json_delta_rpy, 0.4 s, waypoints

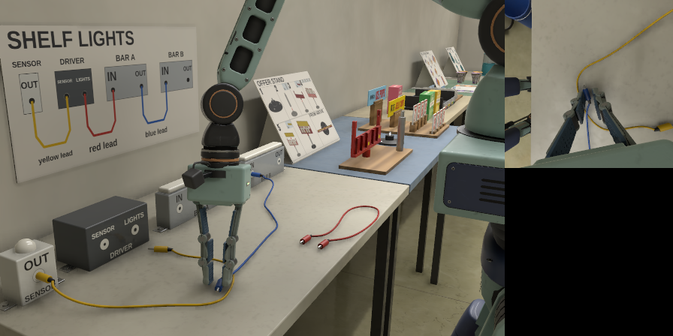R 433 163 808, -7 17 -98, 94 34 0, 19. Base. Camera -6 778 1200, 50 -83 -27, -86 -52 0

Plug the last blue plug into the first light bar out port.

{"arm": {"position": {"x": 1.7, "y": 1.0, "z": -6.0}, "rotation": {"roll": 0.0, "pitch": -0.1, "yaw": 0.0}}, "base": {"forward": -0.1, "left": 0.2, "turn_left": 0.0}}
